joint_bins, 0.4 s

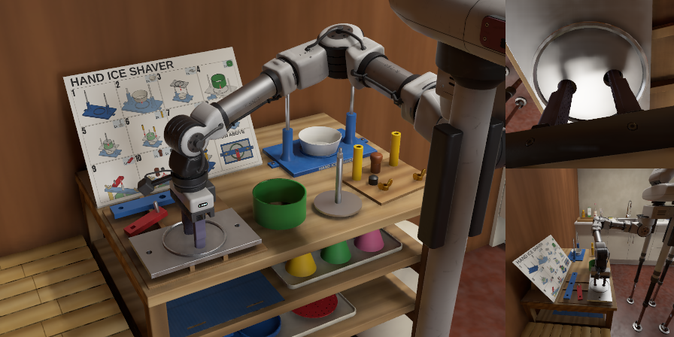R joints 1 99 -104 104 -85 74 9, 565 376 31, 1 0 -100, 100 5 1, 44. Torso joints 579. Camera -430 697 740, 80 -36 -47, -43 -90 -2

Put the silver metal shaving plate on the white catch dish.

128 128 128 128 128 128 128 9 128
